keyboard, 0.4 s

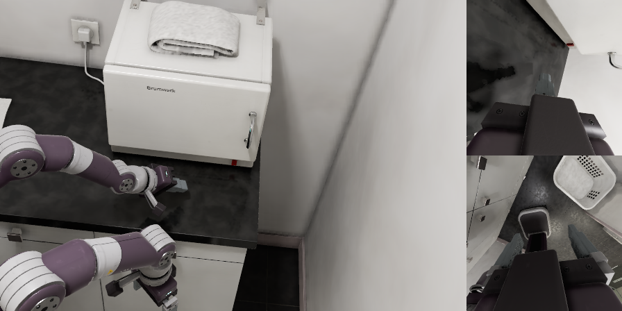R -45 1159 576, 0 100 0, 67 0 -75, 94. L -4 1215 939, 67 62 41, 67 -74 2, 0. Camera 2221, 8 75 66, 99 -11 0

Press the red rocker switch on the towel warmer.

L> d53 f8 w23 k3 q12 l11
